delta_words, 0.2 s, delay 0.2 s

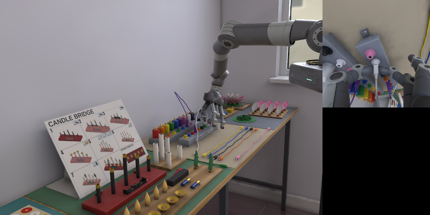R 238 512 1764, -29 93 -23, 52 -5 -85, 12, tips 0 -19 157, 30 95 176, 0 16 159, -30 95 176. Base. Camera 570, -1 23 97, 100 4 0

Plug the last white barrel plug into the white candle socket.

R up 3 open 8t500497501i500525485m500505500r500526484
